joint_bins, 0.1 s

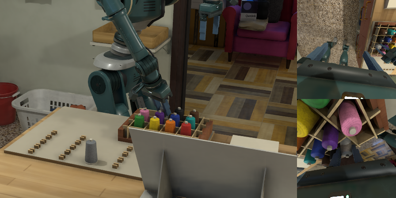R joints -51 124 -2 106 -19 23 79, 373 -353 89, 13 42 -90, -95 30 0, 33. L joints 104 2 -89 84 -76 92 -97, 410 -75 323, 0 0 -100, 0 -100 0, 110. Torso joints 466. Base. Camera 1154 -1819 772, -47 81 -36, 86 51 3

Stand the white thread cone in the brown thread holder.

128 128 128 128 128 128 128 111 128 128 128 128 128 128 128 255 128 128 128 128
